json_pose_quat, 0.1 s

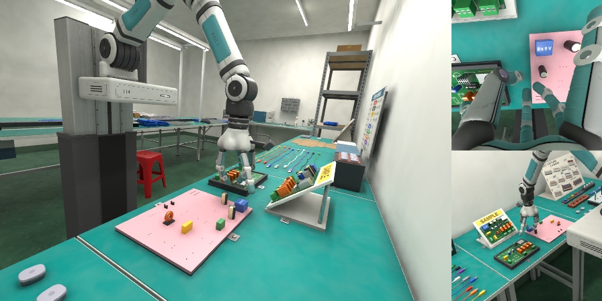R 601 -12 68, 0 0 -100, -85 -53 0, 23, tips 0 -20 147, 113 -37 129, 12 15 146, -12 16 147, -113 -37 129. Base. Camera 850 -523 275, -47 86 -22, 86 50 9
{"arm": {"position": [0.601, -0.012, 0.068], "rotation": [0.001, -0.875, 0.483, 0.001], "gripper": 0.023, "thumb": [0.000, -0.020, 0.147], "index": [0.113, -0.037, 0.129], "middle": [0.012, 0.015, 0.146], "ring": [-0.012, 0.016, 0.147], "little": [-0.113, -0.037, 0.129]}, "base": [0.000, 0.000, 0.000]}

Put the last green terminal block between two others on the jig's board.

{"arm": {"position": [0.618, -0.061, 0.068], "rotation": [-0.001, -0.830, 0.558, 0.000], "index": [0.112, -0.037, 0.130], "middle": [0.011, 0.015, 0.146], "ring": [-0.012, 0.015, 0.147], "little": [-0.112, -0.036, 0.130]}}
